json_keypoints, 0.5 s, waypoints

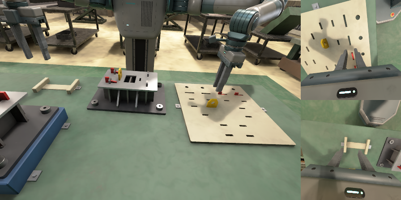R 508 -378 134, 0 0 -100, 4 100 0, 60. L 521 376 40, 0 0 -100, -100 6 0, 28. Camera 1072 51 358, -80 4 -60, 1 100 6
{"right": {"points": [508.5, -378.0, 254.1, 506.5, -417.4, 134.0, 509.9, -337.8, 134.2]}, "left": {"points": [521.4, 376.1, 160.3, 497.5, 377.2, 40.3, 545.1, 374.3, 40.3]}}

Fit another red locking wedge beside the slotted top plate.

{"right": {"points": [508.7, -378.0, 253.9, 506.6, -417.5, 133.8, 510.0, -338.0, 134.0]}, "left": {"points": [519.4, 391.9, 133.0, 495.3, 392.1, 13.1, 543.0, 392.1, 13.0]}}
